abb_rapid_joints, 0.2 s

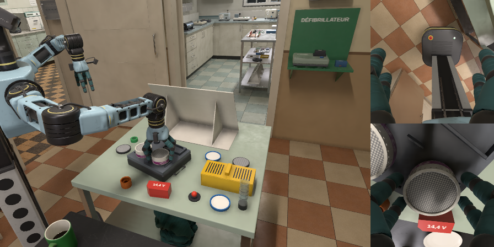R joints 100 82 -108 98 90 -82 54, 435 -455 83, 0 0 -100, 78 -62 0, 70, tips 19 -43 131, 19 43 131, -19 44 131, -19 -43 131. L joints 111 44 -85 126 -66 97 -6, 332 107 248, 0 0 -100, 0 -100 0, 112, tips 19 66 131, 19 -66 131, -19 -66 131, -19 66 131. Torso joints 703. Base. Camera 91 -1162 632, 49 73 -47, 82 -58 -5
T_ROB_R: MoveAbsJ [100.2,82.3,-107.6,97.6,90.1,-82.5,53.7], vmax, fine, tool0;
T_ROB_R: g_MoveTo 70.4;
T_ROB_R: Set_thumb [18.5,-43.2,131.3];
T_ROB_R: Set_index [18.6,43.4,130.8];
T_ROB_R: Set_middle [-18.6,43.7,130.9];
T_ROB_R: Set_ring [-18.6,-43.5,130.9];
T_ROB_L: MoveAbsJ [110.8,43.5,-84.8,125.6,-66.2,96.7,-5.7], vmax, fine, tool0;
T_ROB_L: g_MoveTo 111.7;
T_ROB_L: Set_thumb [18.6,66.1,131.0];
T_ROB_L: Set_index [18.6,-66.0,131.1];
T_ROB_L: Set_middle [-18.6,-66.0,131.1];
T_ROB_L: Set_ring [-18.6,66.1,131.0];
Set_torso [703.5];
Set_base [0.0,0.0,0.0];

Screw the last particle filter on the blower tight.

T_ROB_R: MoveAbsJ [100.6,82.3,-108.1,97.5,90.2,-82.2,18.1], vmax, fine, tool0;
T_ROB_R: g_MoveTo 70.5;
T_ROB_R: Set_index [18.6,43.5,130.8];
T_ROB_R: Set_middle [-18.6,43.6,130.9];
T_ROB_L: MoveAbsJ [110.4,43.5,-84.5,125.7,-66.4,96.9,-5.6], vmax, fine, tool0;
Set_base [-0.1,-0.1,0.0];
